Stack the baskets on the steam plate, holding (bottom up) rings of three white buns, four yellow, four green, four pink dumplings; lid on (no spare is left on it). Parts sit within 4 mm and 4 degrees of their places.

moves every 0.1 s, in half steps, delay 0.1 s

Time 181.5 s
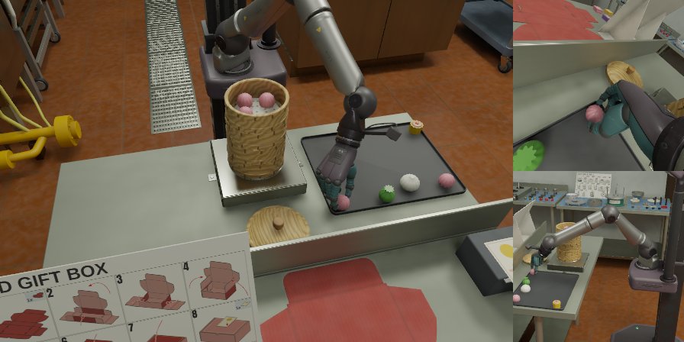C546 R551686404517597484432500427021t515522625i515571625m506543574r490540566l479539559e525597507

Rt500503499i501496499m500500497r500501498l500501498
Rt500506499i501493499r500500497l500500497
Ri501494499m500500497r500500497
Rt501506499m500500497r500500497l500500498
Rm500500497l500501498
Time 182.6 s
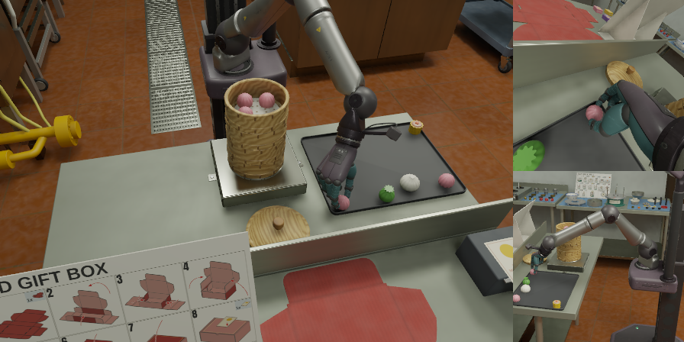C546 R551685404517597484432500427017t515524624i516569625m506543568r490541560l478540555e525597507

R487368506500502498500
R469360518
R446362529
R424370541500502500500
R413376547500504500500
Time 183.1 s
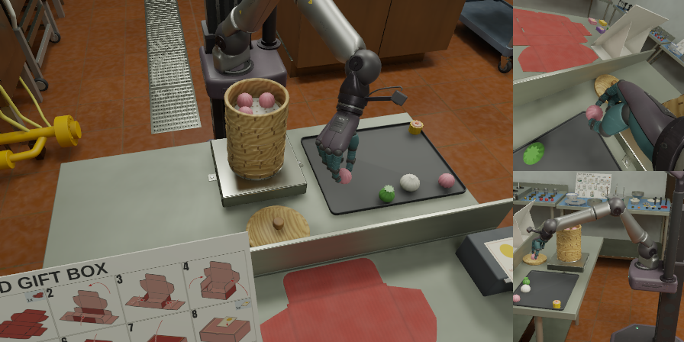C546 R548661406518597483432500427017t515524624i516568625m506543568r490541560l478540555e517587514

R407380550
R407380552
R406380553500502500500
R407382552500504500500
R406382553
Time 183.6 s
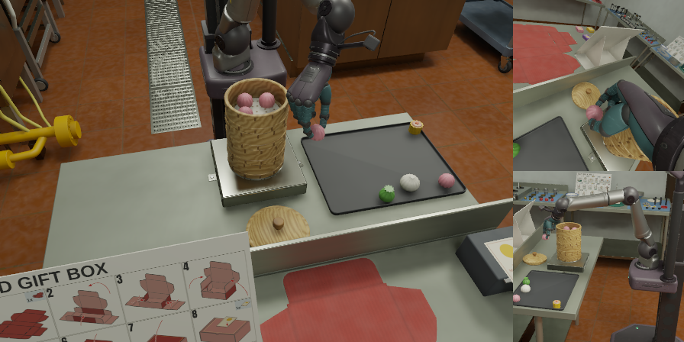C546 R530635416518597482430500428016t515524624i516568625m506543568r490541560l478540555e502575528

R406386553
R404398553502502502500
R406428553502502500500
R429498538502504500500
R455566524500504500500
